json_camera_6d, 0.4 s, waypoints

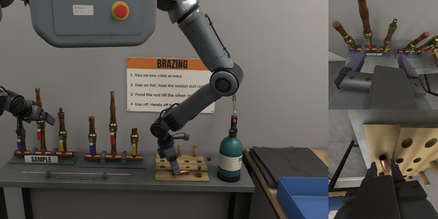R 49 255 1356, 31 88 37, -21 -31 93, 40. L -508 45 1293, 13 34 93, 98 8 -17, 94. Base. Camera 1472, 3 -95 -32
{"right": {"position": [0.049, 0.255, 1.356], "rotation": [-0.928, 0.362, -0.086, -0.209, -0.315, 0.926], "gripper": 0.040}, "left": {"position": [-0.508, 0.045, 1.293], "rotation": [0.134, -0.935, 0.328, 0.983, 0.083, -0.165], "gripper": 0.094}, "base": [0.000, 0.000, 0.000]}

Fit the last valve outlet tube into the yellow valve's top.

{"right": {"position": [0.052, 0.263, 1.348], "rotation": [-0.929, 0.361, -0.085, -0.207, -0.315, 0.926], "gripper": 0.040}, "left": {"position": [-0.508, 0.045, 1.293], "rotation": [0.134, -0.935, 0.328, 0.983, 0.083, -0.166], "gripper": 0.094}, "base": [0.000, 0.000, 0.000]}
